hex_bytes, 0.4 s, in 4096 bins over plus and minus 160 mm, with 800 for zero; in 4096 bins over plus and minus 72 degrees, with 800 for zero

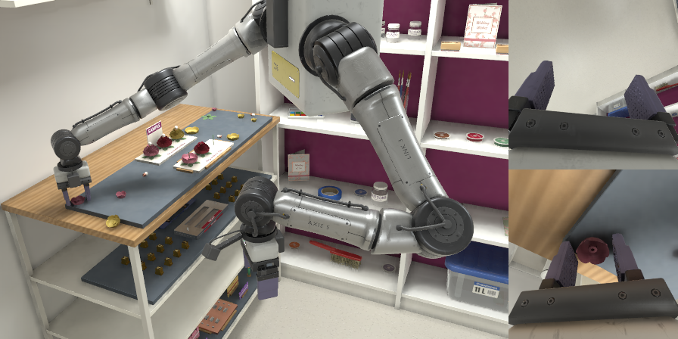R -559 708 1270, 0 100 0, 91 0 42, 48. L -12 630 781, 0 100 0, -27 0 96, 94. Base. Camera 742, -2 45 89, 100 4 0

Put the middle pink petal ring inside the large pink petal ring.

80080080080080080088D800800800800800800000800800800
